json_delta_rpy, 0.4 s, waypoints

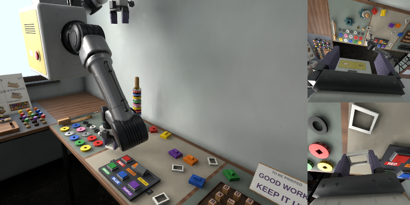R 142 -181 46, 0 0 -100, 34 -94 0, 50. L 340 1 638, 0 0 -100, 0 -100 0, 94. Base. Camera -303 -949 583, 65 68 -34, 73 -69 2

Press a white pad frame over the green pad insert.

{"right": {"position": {"x": -55.2, "y": -92.5, "z": 21.0}, "rotation": {"roll": 0.0, "pitch": 0.0, "yaw": -15.1}, "grip": 0.43}, "left": {"position": {"x": -0.2, "y": -0.5, "z": 0.0}}, "base": {"forward": 0.0, "left": 0.1, "turn_left": 0.0}}
